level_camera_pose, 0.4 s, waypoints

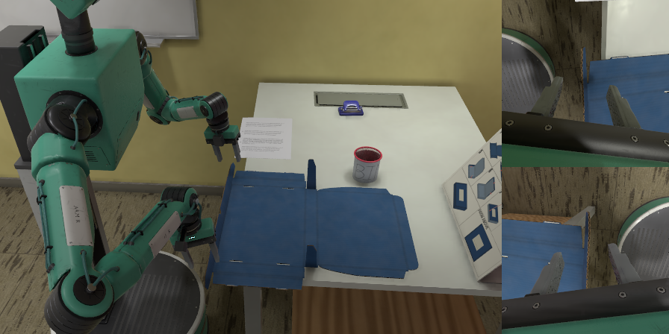R -146 959 892, 21 98 -2, -97 21 -11, 60. L -95 960 1370, 19 98 -3, 93 -19 -30, 60. Base. Camera 1030, -1 59 81, 100 2 0
R464740473521598498403521489060 L476740592519598497593481470060 B500500500

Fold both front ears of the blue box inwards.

R465746472 L479750592 B500500499
